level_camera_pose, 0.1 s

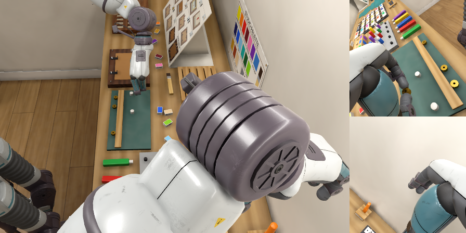R 164 448 232, 0 100 0, 94 0 34, 119, tips 21 -14 152, 30 130 154, 6 130 155. L -98 924 908, 0 100 -2, -6 2 100, 2, tips 24 -43 133, 27 -74 134, 9 -56 80. Base. Camera 988, 3 76 64, 100 -4 0
R541612308500600500594500534119t500500500i500500500m500500500 L476731477500600498494502600002t500500500i500500500m500500500 B500500500

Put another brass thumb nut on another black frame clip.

L471730488500600499494501600000t500497499i501502498
